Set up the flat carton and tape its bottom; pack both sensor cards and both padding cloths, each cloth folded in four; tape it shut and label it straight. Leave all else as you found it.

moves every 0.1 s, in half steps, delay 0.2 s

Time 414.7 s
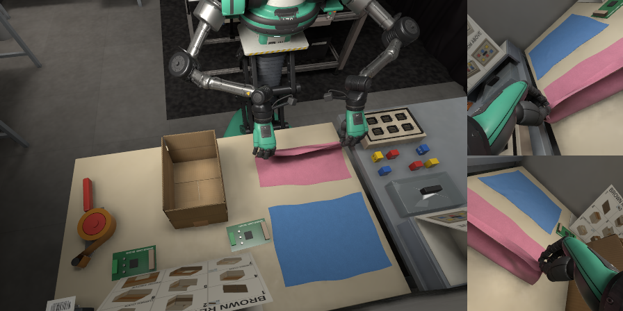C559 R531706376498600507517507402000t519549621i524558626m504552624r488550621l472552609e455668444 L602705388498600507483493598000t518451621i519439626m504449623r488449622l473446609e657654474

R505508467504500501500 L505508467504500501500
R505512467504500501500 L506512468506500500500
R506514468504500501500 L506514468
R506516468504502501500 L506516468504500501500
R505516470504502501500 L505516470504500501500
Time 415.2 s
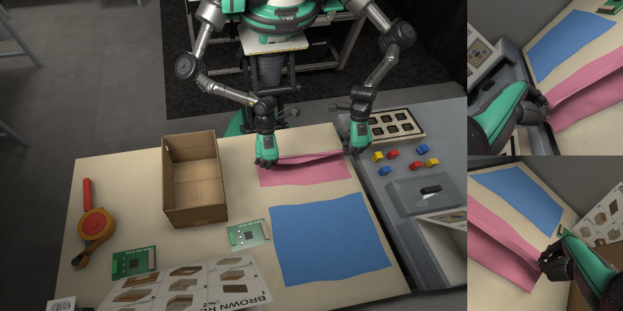C559 R532708367497599512517512402000t519549621i524558626m504552624r488550621l472552609e461667439 L604707379498599512483488598000t518451621i519439626m504449623r488449622l473446609e652654468

R505516470504500501500 L506516471504500501500
R504518471504500501500 L505518473504500501500
R504518471503500500500 L506518471504500501500
R505518473503500500500 L506518471503500500500
R504520474504500501500 L507520474503500500500
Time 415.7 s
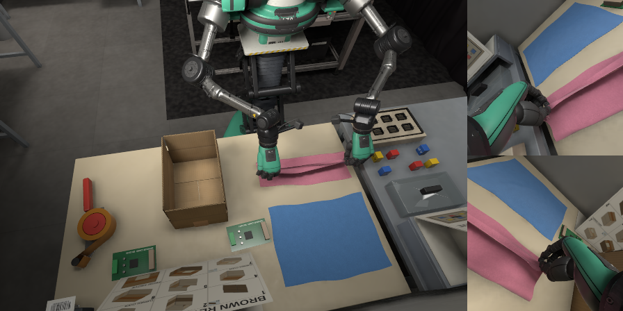C559 R533713360496599517516517403000t519550621i524558626m504552624r488550621l472552609e468666435 L605712372497599517483483597000t518451621i519439626m504449623r488449622l473446609e647655462

R504520477504500501500 L504520477503500500500
R503520479503500500500 L504520480503500500500
R502516483 L503516484503500500500
R501510487502500501500m501492496 L502512489
R501506493 L501506493
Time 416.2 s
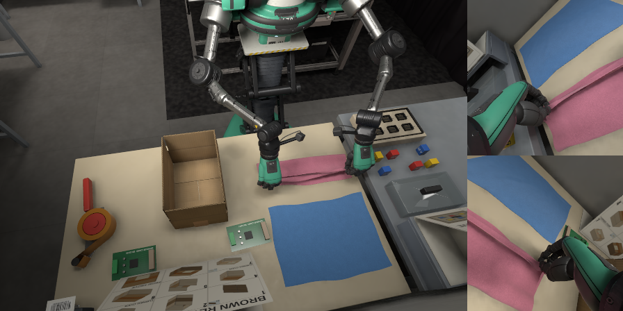C559 R534718354496598520516521404000t519550621i524558626m504552624r488550621l472552609e475665432 L606717365496598520484479596000t518451621i519439626m504449623r488449622l473446609e640656457

L501502498500500500500
hold
hold
L500500500
hold
hold
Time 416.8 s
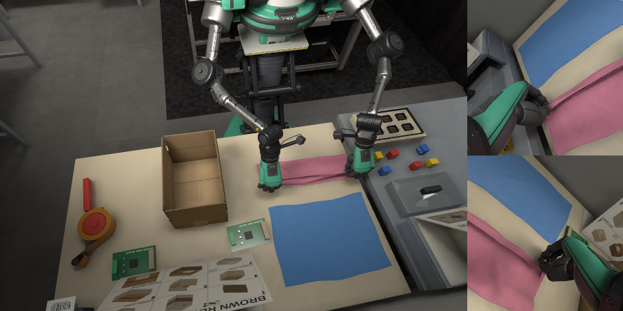C559 R535719352496598521516521404000t519550621i524558626m505552624r488550621l472552609e477665431 L607719364496598521484479596000t518451621i519439626m504449623r488449622l473446609e638656456

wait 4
R499494504 L499494504
R498488509498500499500 L498486509498500499500
R497480513496500499500 L498480514496500499500
R496476517496500499500 L497478519e525492514
R496476520496500499500 L497478521496500499500
R494480522496500499500 L496478520496500499500
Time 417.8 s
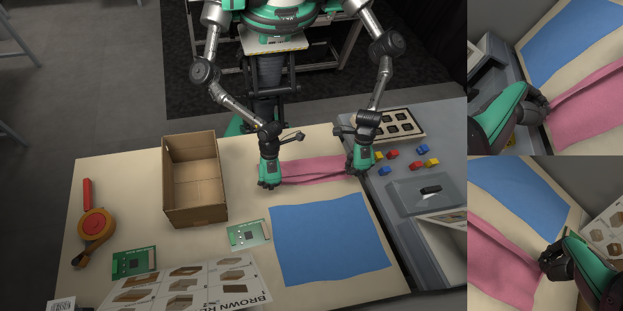C559 R534717354496598519517519403000t519550621i524558626m505552624r488550621l472552609e475665432 L606716366497598519483481597000t518451621i519439626m504449623r488449622l473446609e640656457

R496482523496500499500 L497480521496500499500
R495484524496500499500 L496482523496500499500
R496488526496500499500e472498510 L495486524494500500500
R495490527496500499500 L496490526
R495490530496500499500 L495492530497500500500
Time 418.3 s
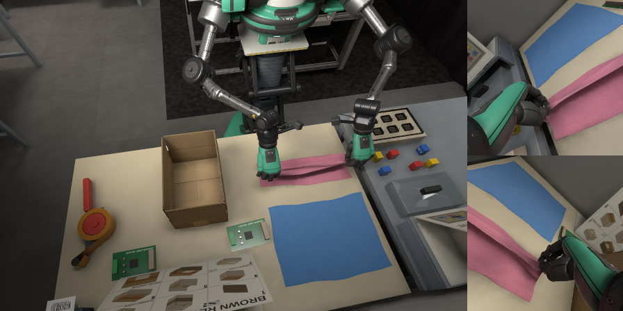C559 R533712360498599514517515402000t519550621i524558626m505552624r488550621l472552609e468667435 L605711372498599515483485597000t518451621i519439626m504449623r488449622l473446609e646655461

R494492532496500499500 L492492533496500499500
R492494533496500499500 L494492534494500498500
R495494533496500499500 L494492532496500499500
R496496526494500500500 L496496526496500499500
R497498516494500500500 L498498517494500500500
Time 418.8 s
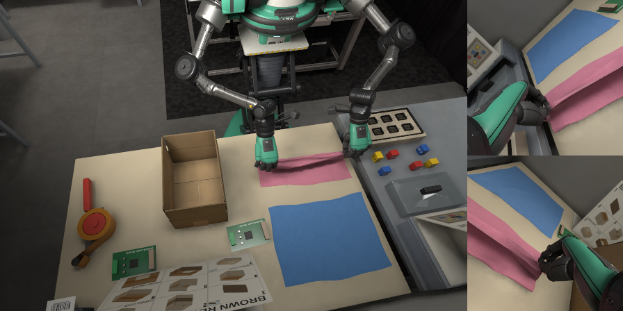C559 R532710368499599510517510402000t519549621i524558626m505552624r488550621l472552609e461667439 L604709379499600510483490598000t518451621i519439626m504449623r488449622l473446609e651655467

R499506504 L499506504
R501512493498500499500 L501514493498500499500
R503522484498500499500 L502522486498500499500
R503526481497500500500 L503526481
R503526481496500499500 L503526481496500499500
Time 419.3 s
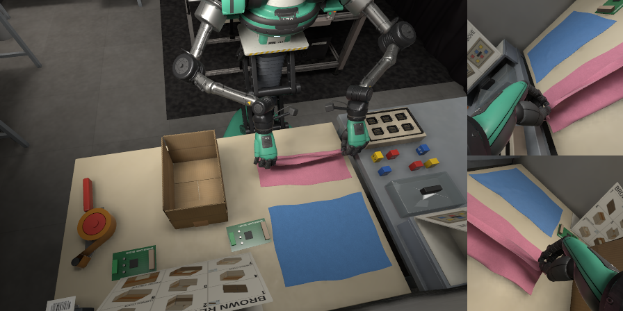C559 R532711369499600506517507402000t519549621i524558626m505552624r488550621l472552609e459668441 L604710381499600507483493598000t518451621i519439626m504449623r488449622l473446609e653656470

R502522483493500499500 L503522484493500499500
R502518486493500499500 L503518487493500499500
R502516489 L502514489494500500500
R502512491496500499500 L504512490496500499500
R501510493496500499500 L502510494
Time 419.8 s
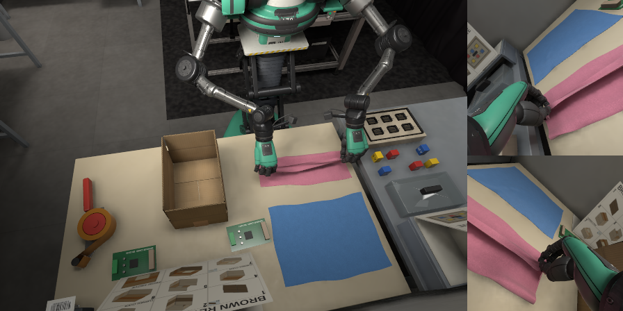C559 R532717365500600502517502401000t519549621i524558626m505552624r488550621l472552609e461670441 L604716377500600502483497599000t518451621i519439626m504449623r488449622l473446609e651658469

L500504497e501496498
L500500500497500500500
hold
hold
hold
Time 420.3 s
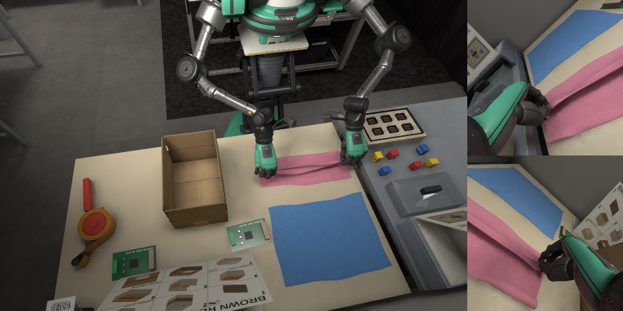C559 R533719363500600500517500401000t519549621i524558626m505552624r488550621l472552609e462671442 L605718375500600500483500599000t518451621i519439626m504449623r488449622l473446609e650658469

hold
L500500500
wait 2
R501502498t501523486i495479491m500494497r500501500l500501500 L501502498t502476486i501523491m501503499r500499500
R501504496t498510495i496486495m500497499r500503500l500503500 L501504496t499490495i502516495m501500500r500497500l500498500
R501506490t497489502i499499498m499507501r500508500l500508500 L502508491t497511502i502503499m500491502r500492500l500491500
R501508487t498482503i502503499m500510501r500508500l500511500 L503508487t496517503i501499499m500489502l500493500
R503508484t496482504i500501499r500508500l500506500 L503506484t495517503i500500499m500490502r500493500l500493500
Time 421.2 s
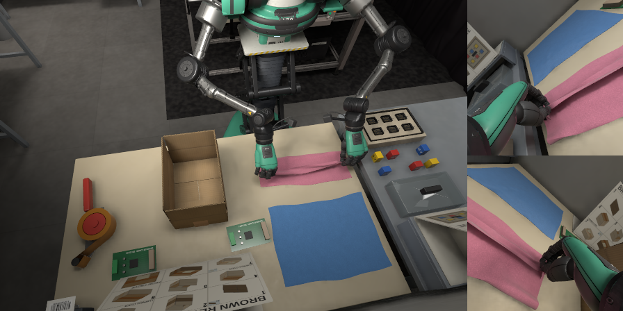C559 R533720363500600500517500401000t517549621i519560626m504552624r488551621l472553609e462671442 L605719375500600500483500599000t519452621i520439626m504449623r488448622l473446609e650659469

R504506483t498486502i500505500m500507501r500507500l500506500 L503504481t498514502i500495500m500493501r500493500l500494500
R504502483i500504500r500507500l501506500 L501502480500500500500t500506500
R503500481t500495500i500506500m500505500r500507501 L504500480t500504500i500495500m500496500r500494500l500495500
R504498480l500505500 L504498480t500503500i500496500m500497500r500496500l500496500
R504498480t501493500i500508500m500508500r500508500l500509500 L503498481t500508500i500491500m500492500r500491500l500491500
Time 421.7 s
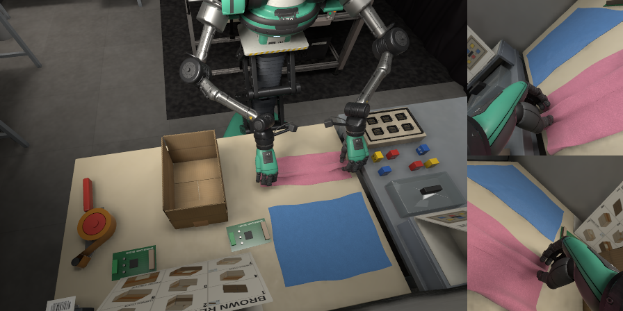C559 R533721359500600501517501401020t514529625i521563625m504564625r488563621l472565609e465671440 L605720371500600500483499599021t514471625i521437625m504436625r488436622l473434609e648659466

R503500481t500493500i500507500m500508500r500508500l500509500 L503500481t500508500i500492500m500492500r500492500l500492500
R503498481t500494500m500506500 L504500480
R504498480 L504498480
R503498479 L504498480
R504498480 L504498480
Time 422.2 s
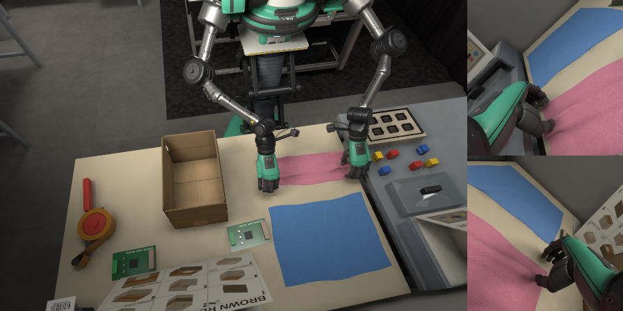C559 R534721354500600500517500401038t515521625i521573625m504574625r488574622l473576610e468670438 L606720365500600501483499599039t515480624i521427625m504426625r488426622l473424609e645659463

R504498480 L501498480
R503498481 L503498481
R503498481 L503500481
R503496481 L504498483
R502498483 L503496484
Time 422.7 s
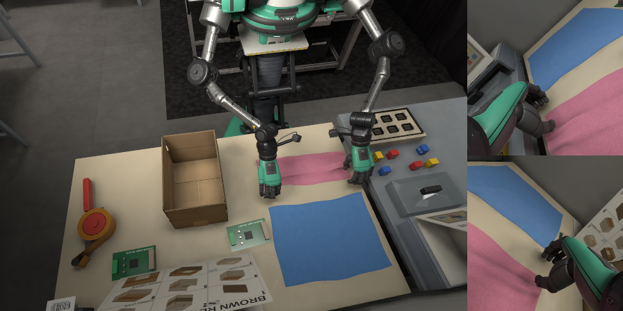C559 R535721348500600501517501401039t515520625i521574625m504574625r488575622l473577609e473669435 L607720360500600500483499599040t514481624i521426625m504426625r488425622l473424609e642659460

R502496486 L502494486
R503492487 L503492487
R502486489 L502488489
R502484489 L502484489
R502482491 L501482490
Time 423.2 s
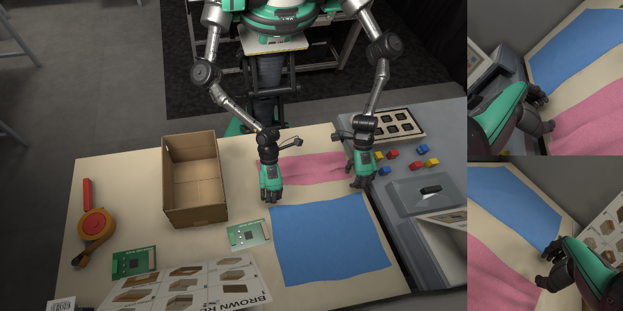C559 R536720344500600500517500401039t515520625i521574625m504574625r488575622l473577609e476667433 L608719356500600500483500599040t514481624i521426625m504426625r488425622l473424609e639658457

R501482493 L502482491
R501484496 L502484494
R501488496 L501488496
R501492498
L500498500
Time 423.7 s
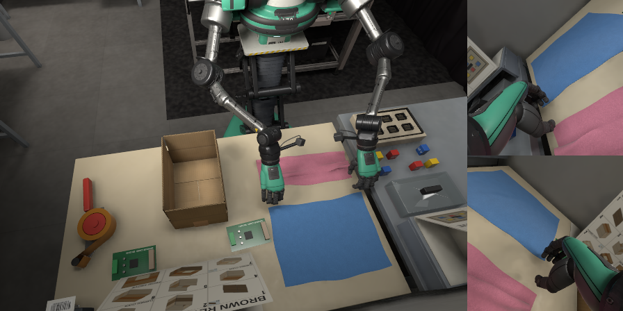C559 R536716342500600500517500401039t515520625i521574625m504574625r488575622l473577609e477665431 L609715353500600500483500599040t514481624i521426625m504426625r488425622l473424609e638656456

hold
R500500500
hold
R503498505 L495498506e504492498
R508498518503500500500 L485498514503500500500e503494500
R513500530507500501500 L475498523506500500500e503500503
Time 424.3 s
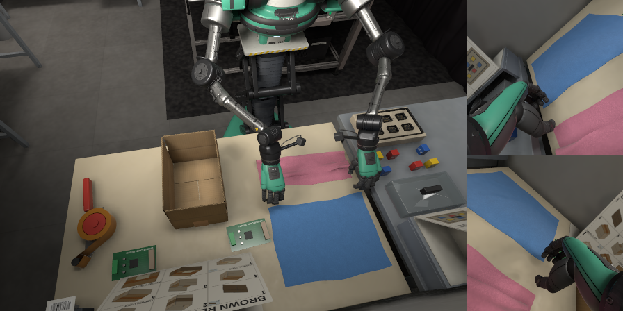C559 R536715341500600500517500401039t515520625i521574625m504574625r488575622l473577609e477665431 L608714353500600500483500599040t514481624i521426625m504426625r488425622l473424609e638656455

R517502541509500502500e493504502 L464502532509500502500e503504503
R519502545509500502500e492504503 L464502538509500502500
R516500546509500502500 L466500539509500502500
R512502547510500501500 L470502540510500501500
R507504546510500501500 L475504541510500501500
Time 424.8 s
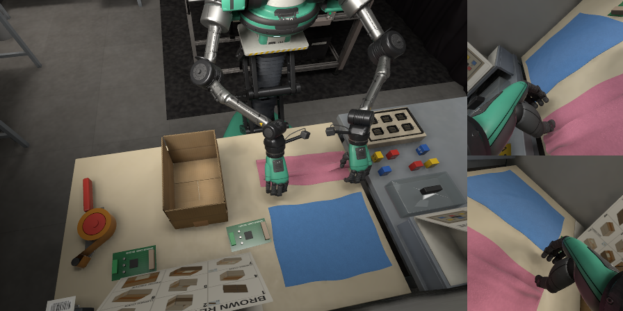C559 R540715351499600506517506402039t515520625i521574625m504574625r488575622l473577609e476666432 L601715361499600506483494598040t514481624i521426625m504426625r488425622l473424609e639656456

R502504547509500502500 L479502543509500502500
R499504547507500501500 L483504547507500501500
R494508550 L486506549504500501500
R492512552503500500500 L489512552
R490516545 L492516543
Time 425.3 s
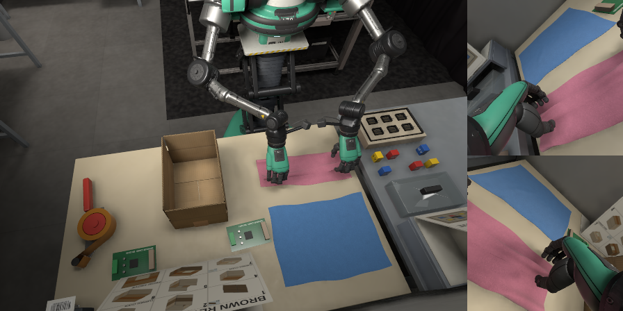C559 R541717363498599513517513402039t515520625i521574625m504574625r488575622l473577609e472669435 L596716373498599513483487598040t514481624i521426625m504426625r488425622l473424609e642657459

R494520532 L494522532
R496522517 L498522517
R501522508 L498522509
R500516503 L499514504
L499506502
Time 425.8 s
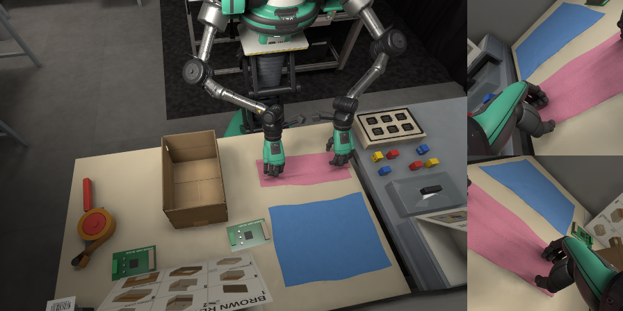C559 R540721372498599513517514402039t515520625i521574625m504574625r488575622l473577609e467672440 L594720381498599513483487598040t514481624i521426625m504426625r488425622l473424609e646660465

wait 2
L500500500
hold
R500500500 L500502500
R500502500 L499502502
L499504502
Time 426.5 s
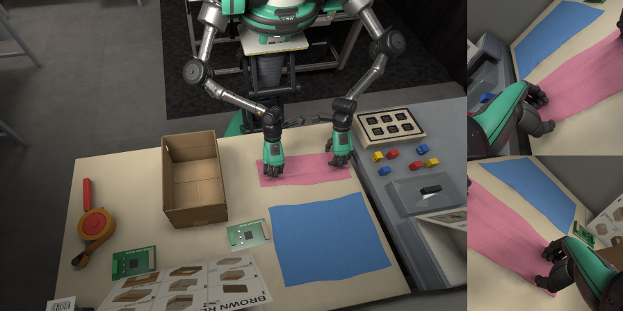C559 R540723372498599514517514402039t515520625i521574625m504574625r488575622l473577609e467672440 L594722381498599513483487598040t514481624i521426625m504426625r488425622l473424609e645661465

R502502501
L502504501
R500502500
L500502500
R500502500 L500504500
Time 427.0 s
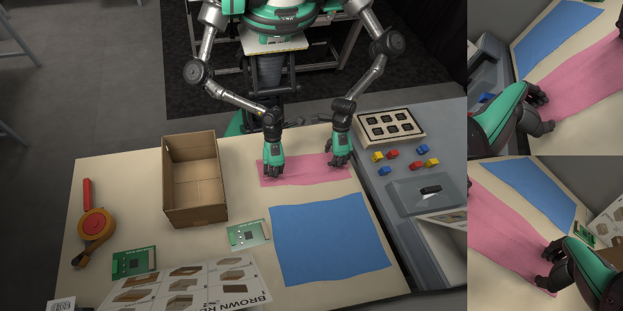C559 R540723372498599514517514402039t515520625i521574625m504574625r488575622l473577609e467673441 L594723381498599513483487598040t514481624i521426625m504426625r488425622l473424609e645661465

R500502500
hold
R500502500
hold
R500502500
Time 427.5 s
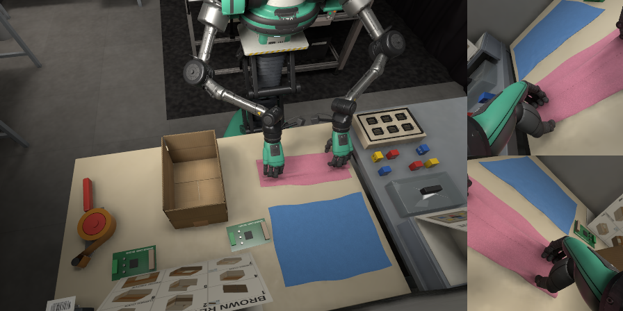C559 R540724372498599514517514402039t515520625i521574625m504574625r488575622l473577609e468673441 L594723381498599513483487598040t514481624i521427625m504426625r488425622l473424609e645661465

L502502501503500500500i500499501
hold
L500502500
Ri499501500 Li500499500
hold
R500502497 L501504498
R500502494 L501502496
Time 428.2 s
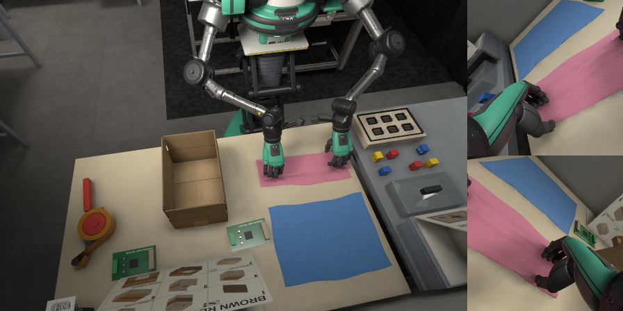C559 R540724372498599513517514402039t515520625i521574625m504574625r488575622l473577609e468673441 L594723381498599514483486598040t514481624i521427626m504426625r488425622l473424609e645661465

R501500493 L501502493i500498500
R501500490 L504502490
R502502489i501501501m500500501 L505502488
R502502489 L503502487
R502502489 L502502489i500497500
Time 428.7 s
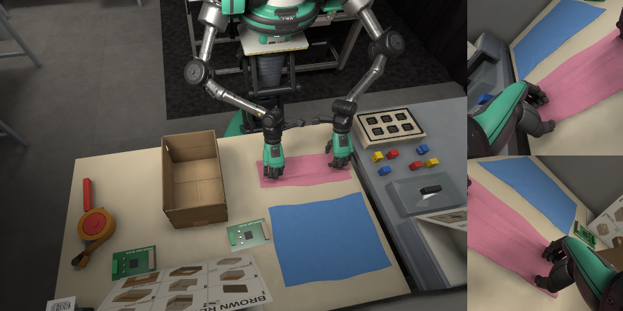C559 R540724370498599514517514402039t515519625i520574625m504574625r488575622l473577609e468673440 L594723380498599514483486598040t514481624i521427625m504426625r488425622l473424609e644661464

R502502489i500502500 L502502489
R502502489i500503500 L502502489
R502502489m500502500 L503502487i501497501
R502500489i500503500 L503502487
R502502489 L504502490
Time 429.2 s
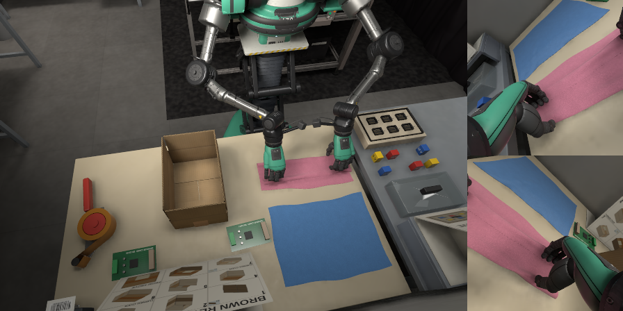C559 R540724368498599513517514402038t515519625i521573625m504573626r488575622l473577609e470672439 L595723377498599514483486598040t514481624i521426625m504426625r488425622l473424609e643661463

R502502489 L502502491
R502500491 L502502491
R501500493 L501504493i500497500
R502502494 L502502494
Li499497500
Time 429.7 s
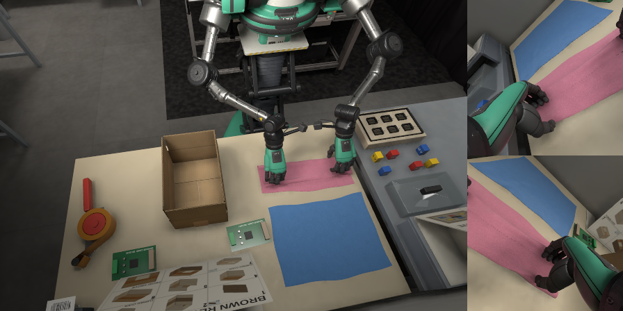C559 R541724365498599514517514402040t515519625i521574625m504574625r488575622l473577609e472672438 L595723374498599514483486598040t514481624i522426625m504426625r488425622l473424609e642661461

L501502498
hold
Li500498501
hold
Rt500502500i500501501m500499500r500498500 Lt501498500i500499501m500501500r500501500l499501500
R498504499t501505499i500499500r500494500l500494500 L501506498500500500500t501497500i500501500r500505500l499504500
R500506497499500502500t501512498i500494499m500497499 L501508498497500500500t500499500i500502500r500503500l500502500
R500508497497500500500t502524493i500488497m500493498r500496500 L501508498497500500500t500498500i500503500r500504500l500504500
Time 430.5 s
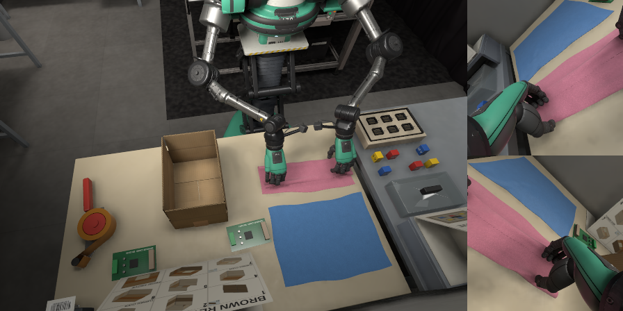C559 R541724365498599513517513402039t515520625i521574626m504574625r488574622l473577609e472672438 L595723374498599514483486598039t515480624i521426626m504426625r488426622l473424609e641661461

R501510496497500500500t503533487i499482495m500490497r500498500l500498500 L503508497496500499500t501486497i500508498m500503499r500504500l500504500
R501508496494498500500t503530487i499482495m500490498r500497500l500497500 L501508496496500499500t500497500i500503500m500503500r500503500l500503500
R502506494494498500500t502519492i499487497m500492499r500496500l500496500 L501508496496500499500t500497500i500504500m500504500r500503500l500503500
R500506494493500499500i500488496m500493499r500495500l500495500 L501508496496500499500t499500501m500503501r500503500l500504500
R500508494t502510495i500488496m500494499r500495500l500494500 L503510497496500499500i500502501m500503501l500503500
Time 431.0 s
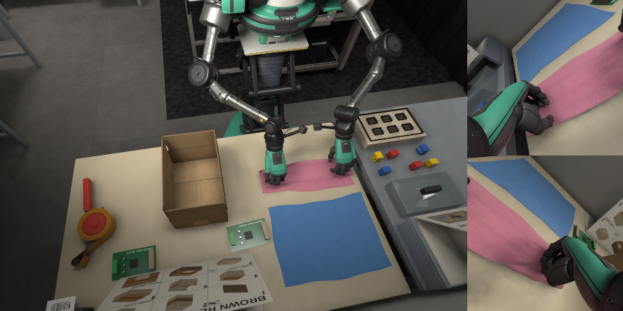C559 R541726363498600510517510402000t517550616i520560622m504563622r488566622l472569610e473672438 L595724373498600509483491598025t515472624i521433624m504431624r488432622l472430609e641661462

R500508497496500499500t501506498i500490498m500496500r500495500l500494500 L501510498496500499500t500499500i500499501m500501501r500502500l500502500
R500510500496500499500t500500501i500495500m500498501r500496500l500495500 L500510500496500499500t502484495i500506498m500503499r500504500l500504500
R499510502496500499500t499497503i500498500m500500501r500496500 L502512501496500499500t503471489i500513495m500507497r500505500l500505500
R499512502496500499500t499495503i500500501r500497500l500497500 L500512503496500499500m500506498
R499510502497500500500t499493503i500501501m500501501r500497500 L500508503496500499500t499513504i500493502m500497502r499500500l500499500
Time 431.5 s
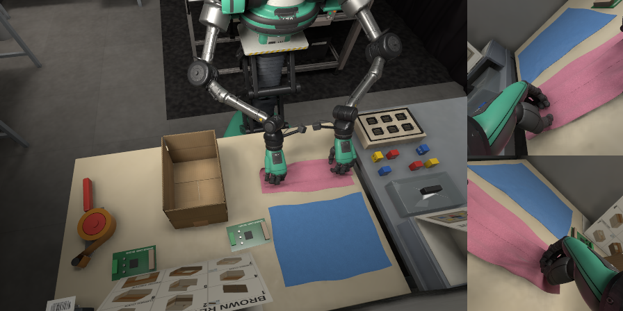C559 R542726362499600504517504402000t517548619i520557623m504558623r488559622l472561610e472673439 L596724372499600504483496598011t516463622i521440624m504436624r488437622l472435609e642662463

R497510503497500500500t499493503i500502501m500502502l500498500 L500508503496500499500i500491504m500494504r500496500l500496500
R500502497500500500500 L500500497502500501500i500490504r500496500
R500502497503500500500m500501501 L501502496i501490503m499494503
Rr500499500l500499500 L501506496503500500500i501491502
hold
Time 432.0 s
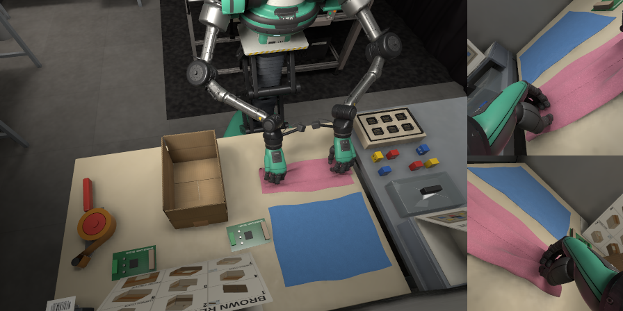C559 R542725362500600502517502402002t515540623i520557624m504558624r488556622l472558610e471673440 L595724372499600501483499599018t515469624i521437625m504436625r488436622l473434609e642663464

R500502500
Rt500499500
Rm500501501 Li500495501m500498501
R501506498498500499500t500498501i501502501r500501500l500501500 L503510500500500500500
R500508500496500499500t500496501r500503500l500504500 L502510501498500499500
R500510500494500500500t500495501i500503501m500502501r500505500l500505500 L502512501498500499500i500496501m500499500
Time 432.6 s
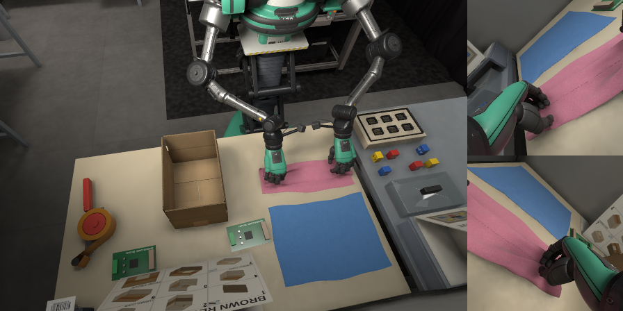C559 R542725362500600502517502402003t515539623i520557624m504558624r488555622l472557610e471673440 L595724371499600501483499599021t515470624i521435626m504435626r488436622l472434609e642663463

R500512500496500499500t500495501i500503501 L502512501498500499500
Rt500495502i500504502m500503502 L503512500498500499500
R500512500500500500500t500494502i501505502 L503514500i501497501m500500501
R500514500m500504502
Rt500493502i501505502
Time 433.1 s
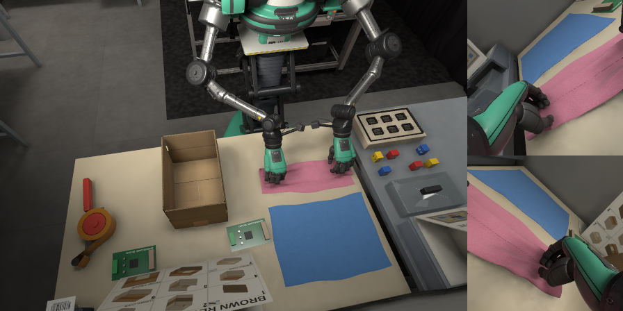C559 R542726362501600498517498402005t515537623i521557624m504558624r488560622l472562610e470674441 L595724372500600498483502599021t515470624i521435626m504434625r488436622l472434609e643663464

Rt500492502i500505502
Rt501491502i500506502m500504502
hold
Rt501490502m499504502
Ri501507502 Li500497501m501500500
Rm499504502 Lm501500500
Rt501491501i501507501 Lm500501500
Rt501491502m500505502 Li500497500m499500500
hold
Rt500492502m500505501
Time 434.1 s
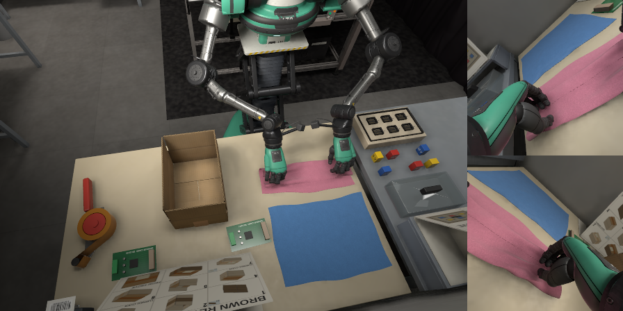C559 R542725362501600497517497402010t515534624i521559626m504559625r488560622l472562610e470674441 L595724371500600497483503599020t515470624i521436626m505435626r488436622l472434609e643663464

L502514501
Ri500503501
Ri500502501 Lt499500501
Rt500493501m500502501 Li500498501
Rm500501501
R497516500t500491501i500504500m500503501r500502500l501502500
R498514499t500491501 L503514500500500500500m500501500
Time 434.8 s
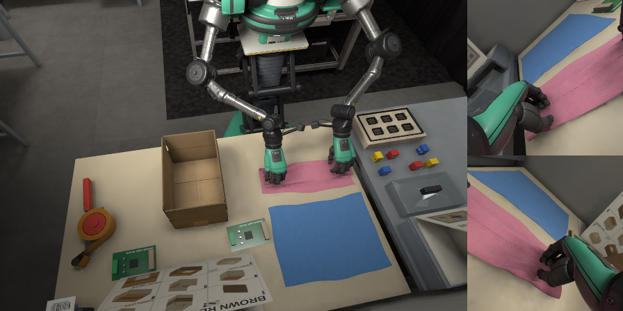C559 R542725362501600497518497402014t515533624i521562626m504562625r488560622l472562610e470674441 L595724371500600497483503599020t515470625i521435625m504435625r488436622l472434609e643663464

R500514497t500489501i500506500m500506501r500504500l500504500 Lt500501500
R500514494t500488501i500506500 L503516503498498499500
R500514494t500487501i500508500m500508501r500504500l500504500 L502516501498498499500i501499501
R498514496t500488501m500507501 L502514501498500499500
R500514497 L503514500
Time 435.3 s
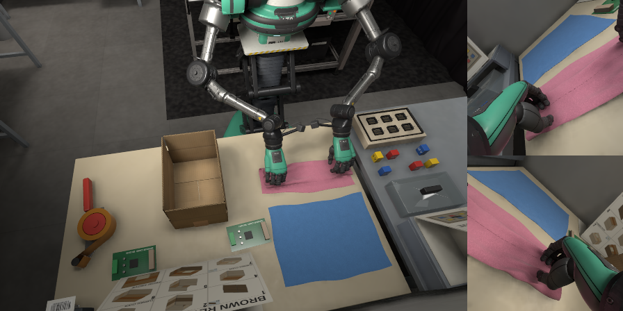C559 R542725361501600497517497402021t515528624i521566625m504564625r488564622l472566610e471674440 L595724372500600496483504598020t515470624i521435626m504436625r488436622l472434609e643663465

Rt500501500i500499500m500499500r500496500l500496500 L503516500500500500500t500501500m501500500
Rt501513498i500492499m500495499 Li500499500
Rt502526493i500486497m500492498 Lt500501500
Rt503532488i499483495m500490497
Rt502519492i499489497m500494498r500498500l500498500 Li500499500m499500500
